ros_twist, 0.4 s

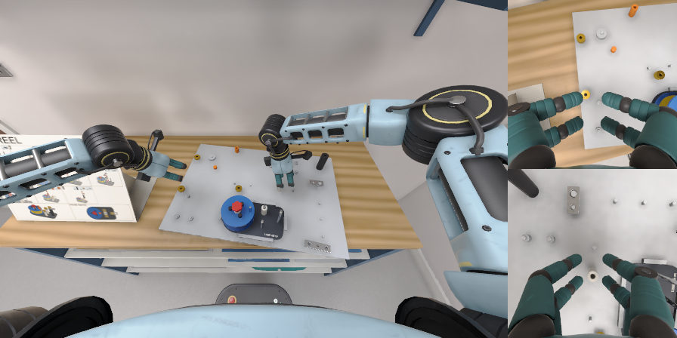R 478 -116 83, -3 -29 -96, -100 9 0, 27, tips 19 -22 131, 19 22 131, -19 22 131, -19 -22 131. L 464 266 145, 41 -11 -90, -25 -97 0, 21, tips 19 18 109, 19 -18 109, -19 -19 109, -19 19 109. Base. Head 0 52. Camera 129 2 582, 62 0 -78, 0 -100 0

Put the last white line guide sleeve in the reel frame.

right_twist: {linear: {x: -0.001, y: 0.001, z: -0.059}, angular: {x: -0.01, y: -0.02, z: 0.00}}
right_gripper: {position: 0.027}
right_thumb: {thumb_x: 0.000, thumb_y: 0.000, thumb_z: 0.000}
right_index: {index_x: 0.000, index_y: 0.000, index_z: 0.000}
right_middle: {middle_x: 0.000, middle_y: 0.000, middle_z: 0.000}
right_ring: {ring_x: 0.000, ring_y: 0.000, ring_z: 0.000}
left_twist: {linear: {x: 0.000, y: 0.000, z: 0.000}, angular: {x: 0.00, y: 0.00, z: 0.00}}
left_gripper: {position: 0.021}
left_thumb: {thumb_x: 0.000, thumb_y: 0.000, thumb_z: 0.000}
left_index: {index_x: 0.000, index_y: 0.000, index_z: 0.000}
left_middle: {middle_x: 0.000, middle_y: 0.000, middle_z: 0.000}
left_ring: {ring_x: 0.000, ring_y: 0.000, ring_z: 0.000}
cmd_vel: {linear: {x: 0.000, y: 0.000}, angular: {z: 0.000}}
head: {pan: 0.00, tilt: 0.00}
